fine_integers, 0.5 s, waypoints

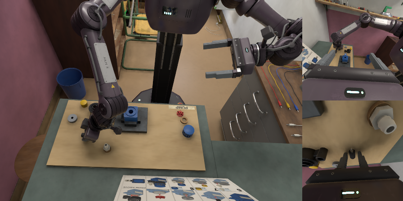R 587 -330 32, 2 -50 -86, 100 3 0, 32. L 447 97 393, -1 -96 -29, -99 -2 10, 110. Base. Camera 910 -61 783, -59 -1 -81, -10 99 6
58653,-33019,3218,18953,19442,-5074,3166,44685,9670,39330,14727,-13376,9802,11000,0,0,0

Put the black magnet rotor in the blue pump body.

58454,-33177,2910,19230,19289,-5123,1166,44702,9666,39325,14739,-13376,9791,11000,-3,-1,0
